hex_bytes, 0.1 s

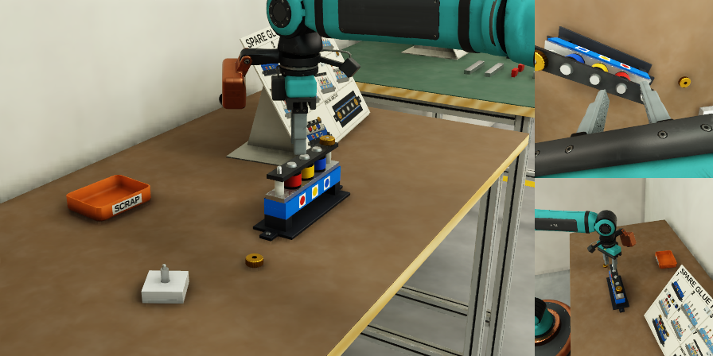R 48 421 1164, 0 100 -1, 4 -1 -100, 45. Camera 573, 0 39 92, 100 1 0

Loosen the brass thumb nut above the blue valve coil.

8496D680C8047F59C6980
